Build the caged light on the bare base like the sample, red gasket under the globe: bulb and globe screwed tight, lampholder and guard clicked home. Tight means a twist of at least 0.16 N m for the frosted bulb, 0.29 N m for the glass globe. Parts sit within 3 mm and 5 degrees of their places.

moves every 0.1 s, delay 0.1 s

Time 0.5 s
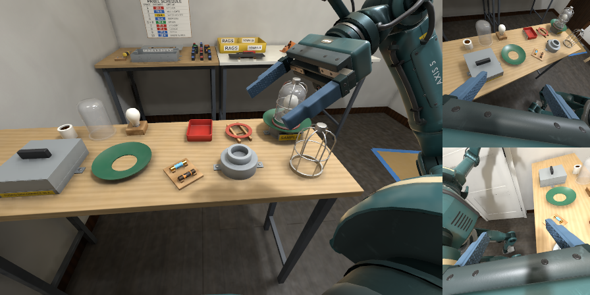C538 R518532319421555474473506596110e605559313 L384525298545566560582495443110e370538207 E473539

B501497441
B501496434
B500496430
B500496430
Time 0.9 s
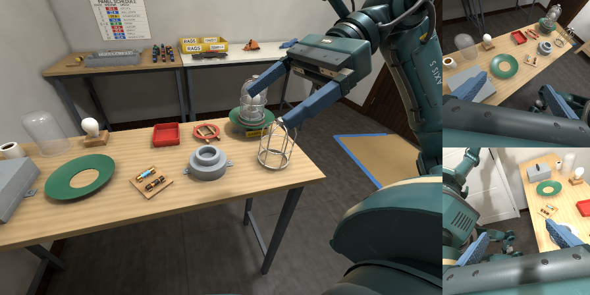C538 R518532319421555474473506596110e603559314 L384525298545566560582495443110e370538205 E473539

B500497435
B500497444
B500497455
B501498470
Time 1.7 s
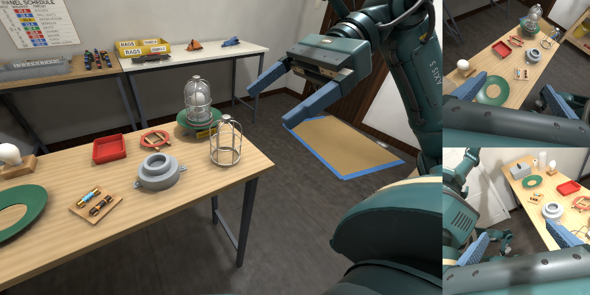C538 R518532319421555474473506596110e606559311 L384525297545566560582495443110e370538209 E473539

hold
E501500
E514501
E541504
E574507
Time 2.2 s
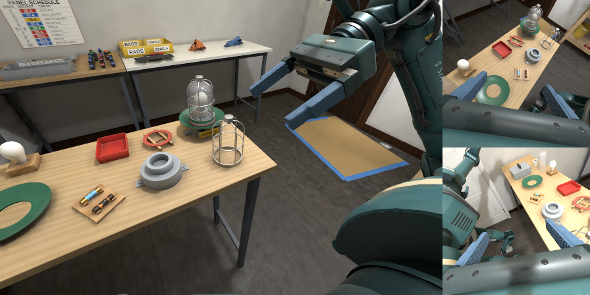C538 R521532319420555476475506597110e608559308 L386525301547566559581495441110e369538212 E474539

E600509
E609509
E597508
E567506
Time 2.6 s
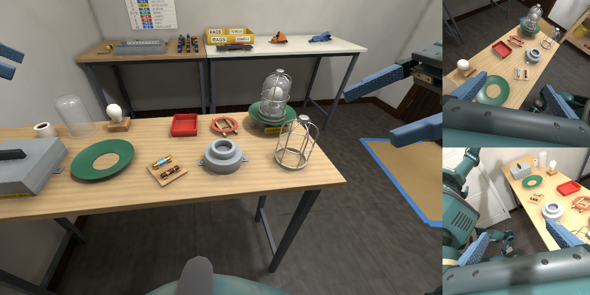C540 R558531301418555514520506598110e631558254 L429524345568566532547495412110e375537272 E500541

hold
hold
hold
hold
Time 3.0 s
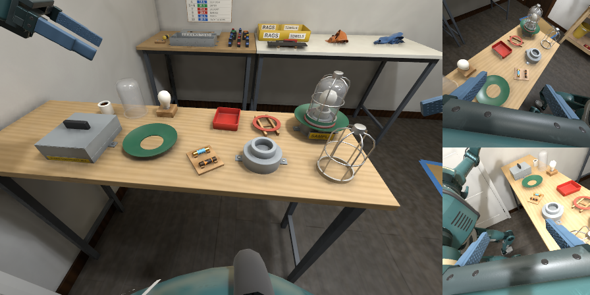C541 R566531294420555524532506595110e633558238 L443524353571566524535495407110e381537288 E507542

hold
hold
R497505514498505498500 L505506501503498505500
R494510530497511496500 L510513502506496511500
R493513540496515495500 L513517503508495514500
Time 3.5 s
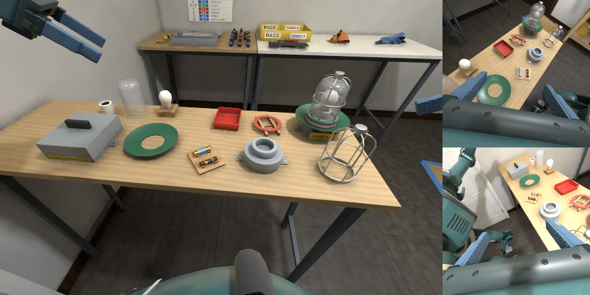C541 R565532298422557527537507593110e633556238 L445526353567569527537500407110e381537288 E507542

R493513543495516494500 L514517504508494515500
R493512546495517494500 L514518504509494515500
R492510547496517494500 L514518503509494516500
R492507546496517494500 L514518502509494516500
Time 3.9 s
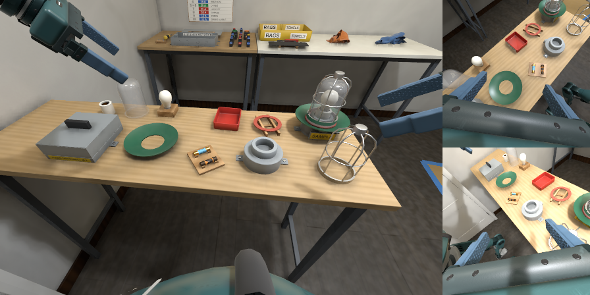C541 R562537317435565539558509581110e632553249 L451533354548577541543521412110e381537289 E507542

R492505546495518494500 L514518501509494516500
R492503547495518494500 L514519499508493516500
R492501547496517493500 L515520496508494515500
R493499546496517493500 L515521492508494515500
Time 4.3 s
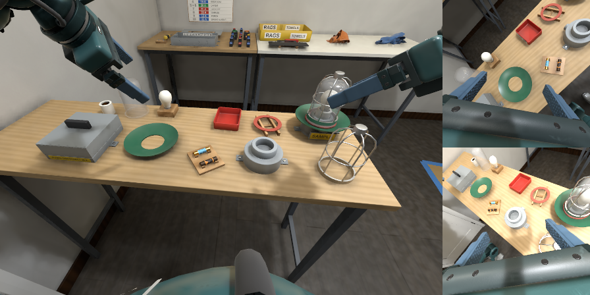C541 R559539336452573548577509563110e625550268 L457541354524580556544542421110e385536293 E507542

R493497545496517494500 L515522488508494516500
R493494545495518494500 L515523486509494516500
R493492544495518494500 L515525483509494516460e522498520
R493490542496517494500 L515528478509494516460e523490520
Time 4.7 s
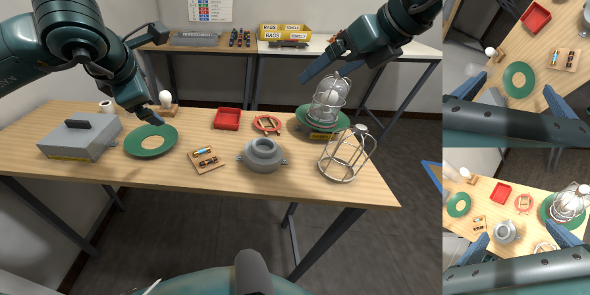C541 R556538356472581552591505541110e613543284 L463551349501574567538562431110e391536300 E507542

R494490538497515494500 L514531474508494515460e529484521
R496492529497512495500 L507536474508494515460e530482519
R497493520498508497500 L499540478507494514460e528484517
R498497511499505498500 L485538498506495511460e512485505
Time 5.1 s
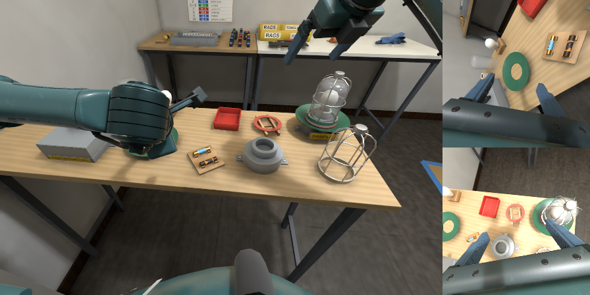C541 R554534370488585551597500523110e599533295 L467565339479562576528578444078e403530309 E507542

L474532519504497508460e495484494
R499501500501500500500 L471527528502498506460e487486490
L477522527501499504467e491493493
L486521519e495503497
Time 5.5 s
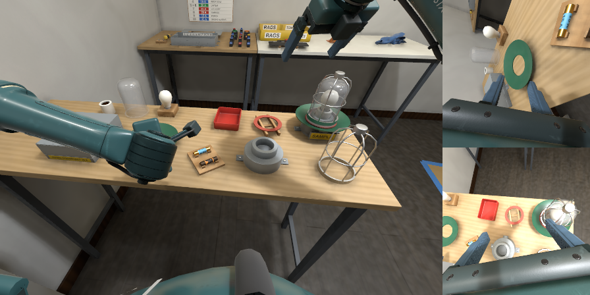C541 R554534372490585552598499520110e597531296 L457580348468554578520584450037e404524308 E507542

L493520509
L497513502500500500500
hold
L501500500
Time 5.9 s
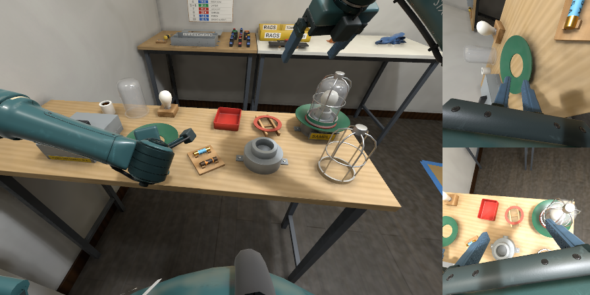C541 R554534372490585552598499520110e597532296 L455585350468553578520585450022e403527308 E507542

hold
L500502500
L500512502
L499523504500499500500
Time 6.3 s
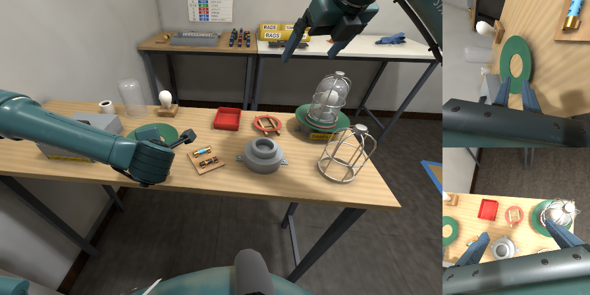C541 R554534372490585552598499520110e597532296 L455586350468553578520585450022e403527309 E507542

L498523506
L497516508
L496508510501500500500
L495504510501500500478
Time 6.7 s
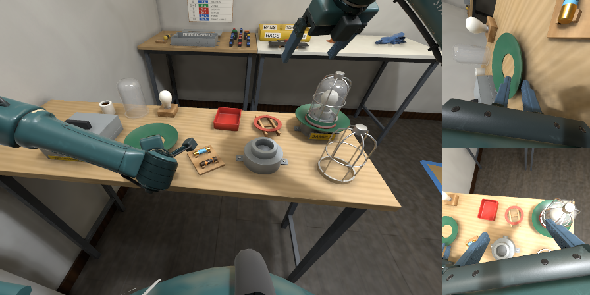C541 R554534372490585552598499520110e597532296 L454594353467553578521585451022e405531310 E507542

L497502507
L498501504
hold
hold
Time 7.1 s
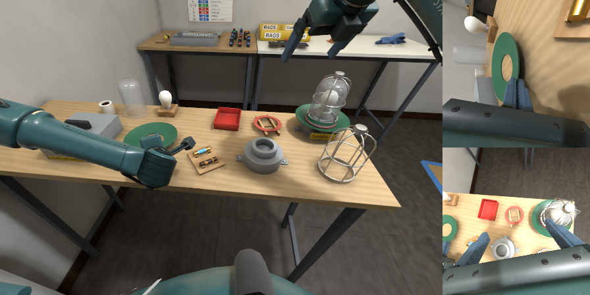C541 R554534372490585552598499520110e597532296 L453595356467553578521585451003e404532310 E507542

hold
L500499500500500500500
hold
hold
L501486500501500501500
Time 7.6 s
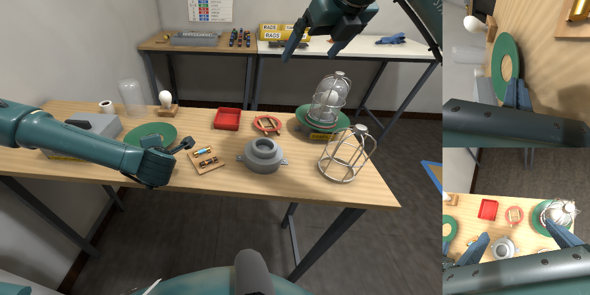C541 R554534372490585552598499520110e597532296 L453595356467553578521585451003e404532309 E507542

L503473500502501501500
L512470496502504500500
L524475492502507500500e512485504
L539481489501510501500
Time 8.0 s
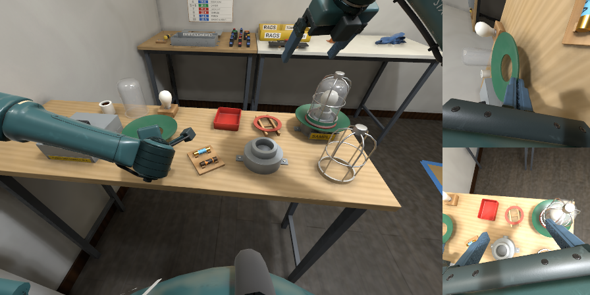C541 R554534372490585552598499520110e597532296 L455587355469552580519585452003e403528309 E507542

L550486486501513501500
L554489484500515500500
L554490483500515500500
L554489483501515500500e536491511
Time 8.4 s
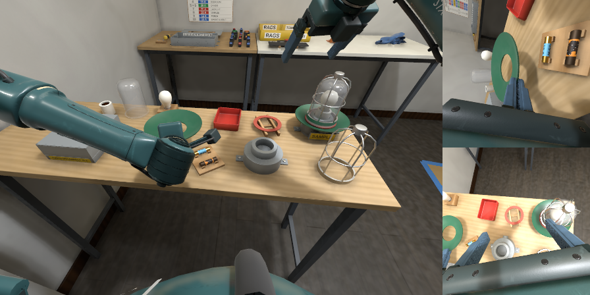C541 R554534372490585552598499520110e597532296 L474580349483551584510586450003e414524314 E507542

L554489483501515499500
L554488483500514499500
R500499500 L553488483500514500500
L554489483501515500500
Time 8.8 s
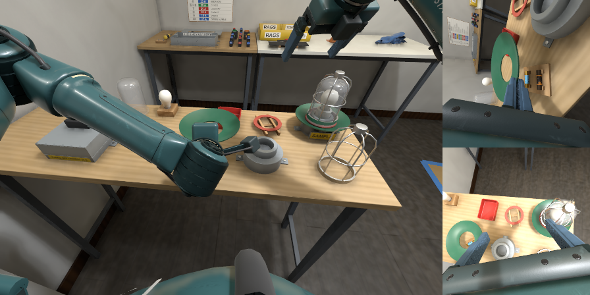C541 R554533372490585552598499520110e597531296 L497575341502551586499586449003e430520318 E507542

L553490483501515500500
L549494484500514500500
L543500486500512499500
L526510491501507499500
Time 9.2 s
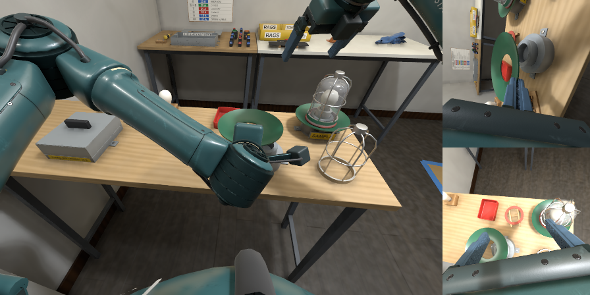C541 R554533372490585552598499520110e596531296 L520571334520552583487586450003e444519319 E507542

L510516496e512508502
L501512499e505504501
L500504500500500500500
hold
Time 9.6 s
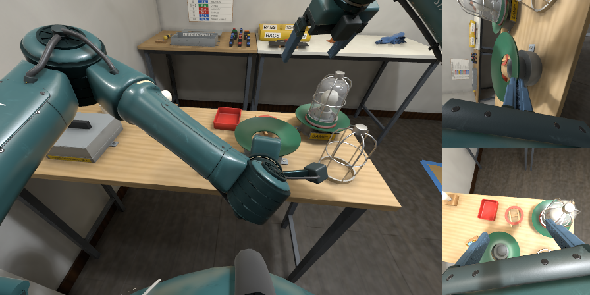C541 R554533372490585552598499520110e597531296 L527577331526551582485586451003e450522320 E507542

hold
hold
hold
L499508501502500500500
L499517501
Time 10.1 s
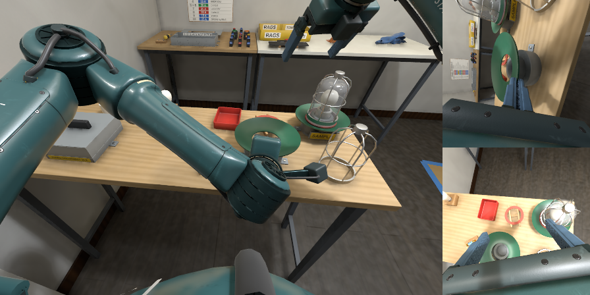C541 R554533372490585552598499520110e597531296 L527577331526551582485586451003e450522320 E507542

L499519500
L500515499
L500511499
L500509500
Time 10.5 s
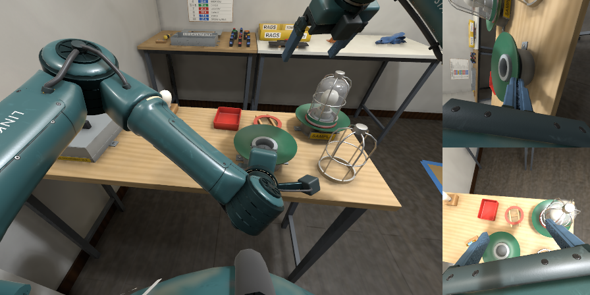C541 R554533372490585552598499520110e597531296 L526585332526550582485586452003e452527320 E507542

L500505500
L500502500
hold
hold
R496515505500503500500 L500500500500500500519
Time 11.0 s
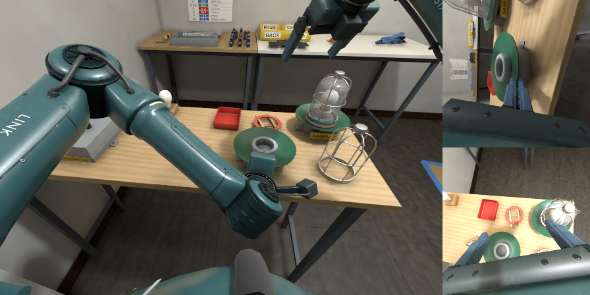C541 R554533372490585552598499520110e597531296 L526586332526551582485586452003e453528321 E507542

R491531510501506500500
R488543513502507500500
R489547513502507500500
R489549513502508500500
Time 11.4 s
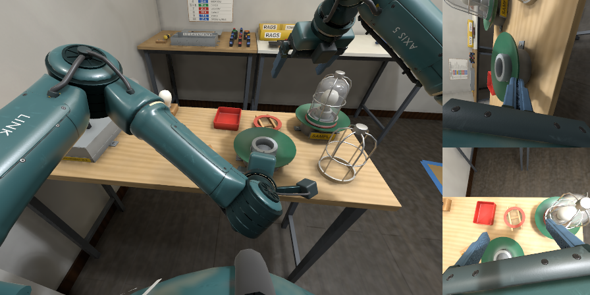C541 R550547376494584554599499512110e596537297 L527586332526551582484586452003e453528321 E507542

R489549513502508500500
R489549512502508501500
R490547512502508501500 L499500498
R492542512502506500500 L497500490
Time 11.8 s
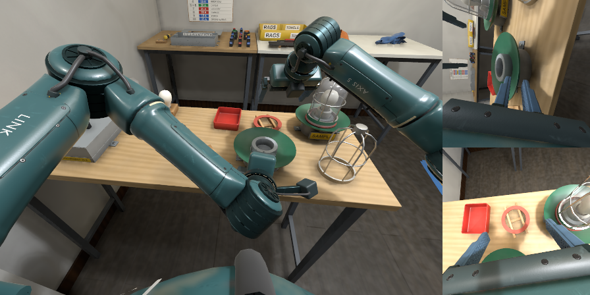C541 R546568382501583556600500500110e592547298 L526586332526551582485586452022e453528321 E507542

R494535513501504500500 L494498481e506497499
R497527512501503500500 L492489477e507483497
R499519510 L489480482499498499500e501475496
R500510506 L480478498496495495500e479480497
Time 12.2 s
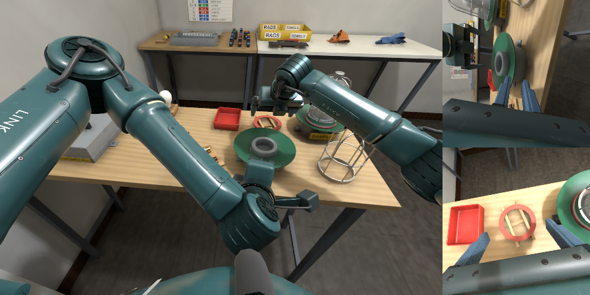C541 R544583387504582557600499493110e588554299 L523583324526551582485586452022e454525320 E507542

L470480514492491492500
L465483524490489490500
L464484527490488490500
L464485528491488490500
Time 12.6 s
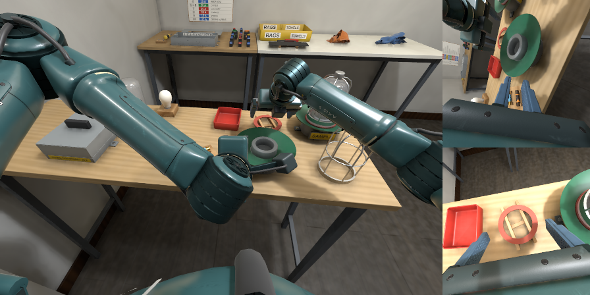C541 R544584388504582557600499494110e587555299 L511575330521557579502581441022e439519319 E507542

L465485527491489490500
L465485527490489490500
L465485527490488491500
L466486525491489491500
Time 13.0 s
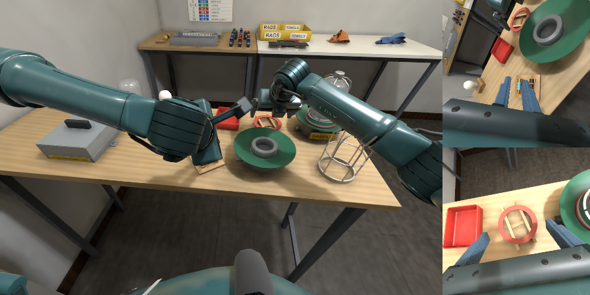C541 R544584388504582557600499494110e587555299 L496568342517566573524569432022e415519313 E507542

L469487523492490491500
L476490518493492493500
L484493513495494495500
L492496506
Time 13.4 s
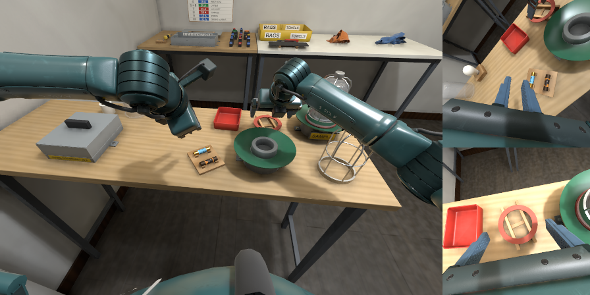C541 R544584388504582557600499494110e587555299 L484563351516572567541557429022e401521306 E507542

L497499502
hold
hold
R500507505
R501515509500499500500
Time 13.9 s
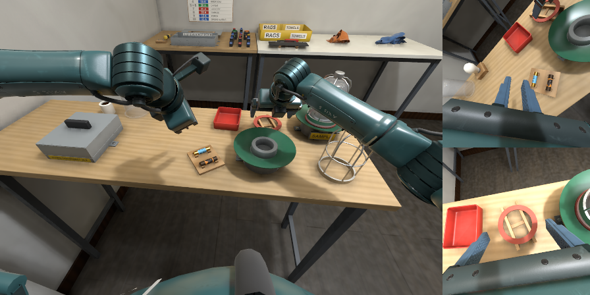C541 R544584388504582557600499494110e586555299 L483563352516573567543556429022e400521305 E507542

R501518511
R500516511
R500512509
R501510507
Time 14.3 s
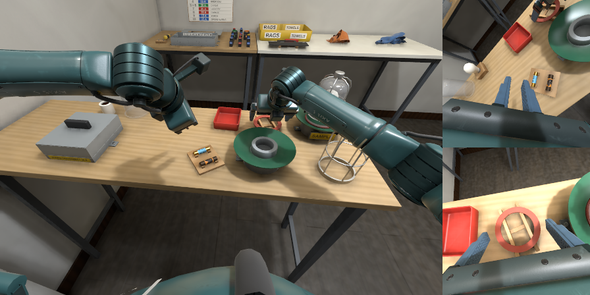C541 R544591392504582557600499495110e584557300 L483563352515573567543556429022e400521305 E507542

R500507505
R500506504500500500497
R500504503
R500503502500500500497
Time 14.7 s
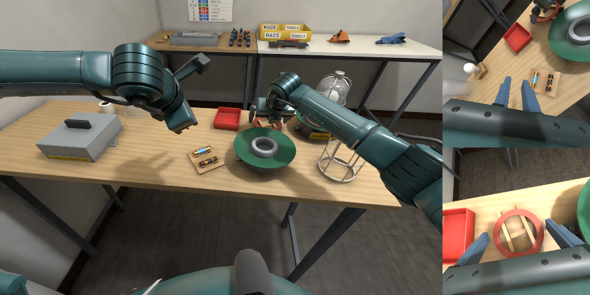C541 R544594395504582557600499494107e582558300 L483563352515573567543556429022e400521305 E507542

hold
R500500500500500500497
hold
R501500500500500500497
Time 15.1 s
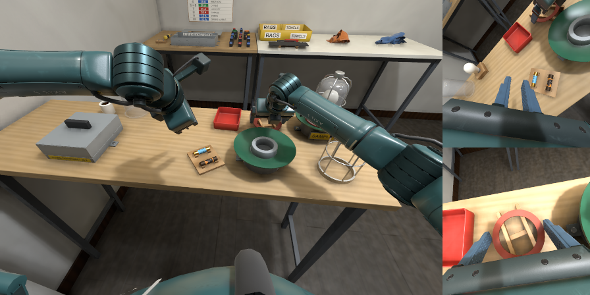C541 R544595395504582557600499495101e581558300 L483563352515573567543556429022e400521305 E507542

hold
R500500500500500500497
hold
R500500500500500500497
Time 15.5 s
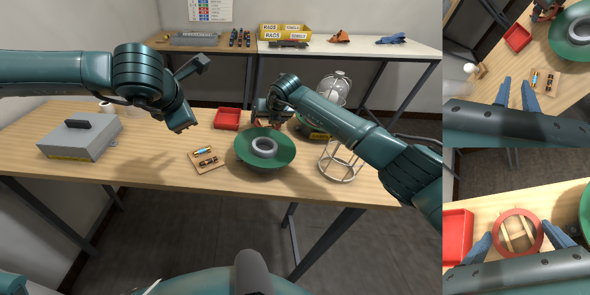C541 R544595395504582557600499495096e581558300 L483563352515573567543556429022e400521305 E507542

hold
R500498500
R500487500
R500475499
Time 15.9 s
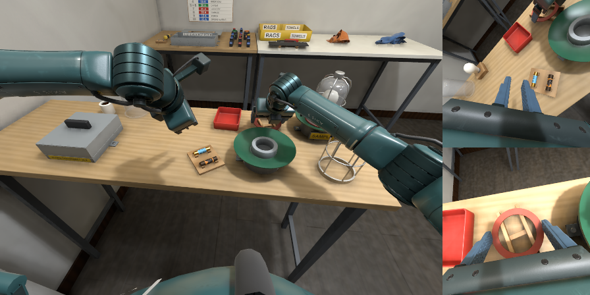C541 R544594395504582557600499495096e581558300 L483563352515573567543556429022e400521305 E507542

R498469494500498500500
R496468487500495500500
R492471474499491500500
R488475462499487500500e524501490
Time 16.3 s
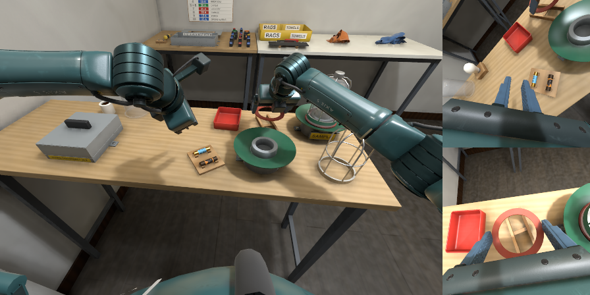C541 R543581391501582558600499500096e584553300 L483563352516573567543556429022e400521305 E507542

R486482454500485500500
R486488451500485500500
R485493450499485500500
R485497449499485500500
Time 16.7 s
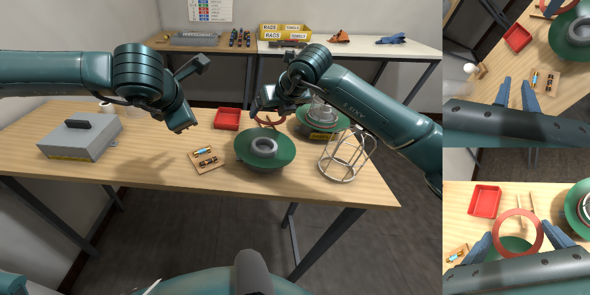C541 R537574372489582557598499521096e595554295 L483563352516573567543556429022e400521305 E507542

R486501453499487501500
R488506461499489501500
R492513476499493500500
R497517490
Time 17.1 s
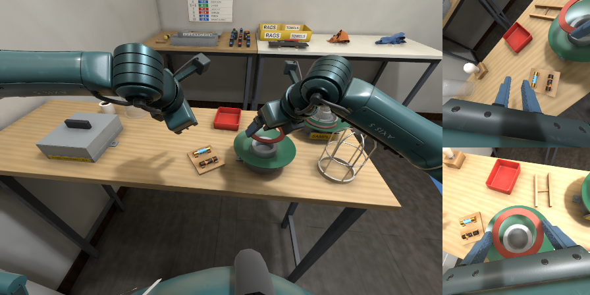C541 R532575354479582554592499538096e603557290 L483563352516573567543556429022e400521305 E507542

R499513498
hold
hold
hold
R502509499
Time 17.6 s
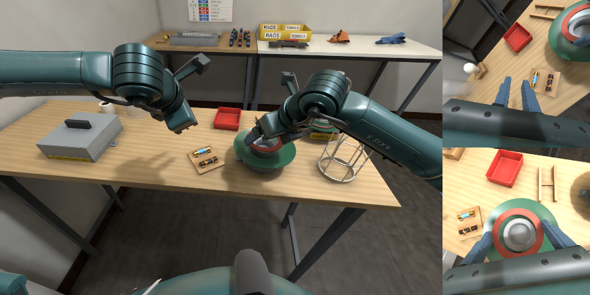C541 R531579352478582553592499539096e604560288 L483563352515573567543556429022e400521305 E507542

R503517499
R502519499
R501514499
R500507500
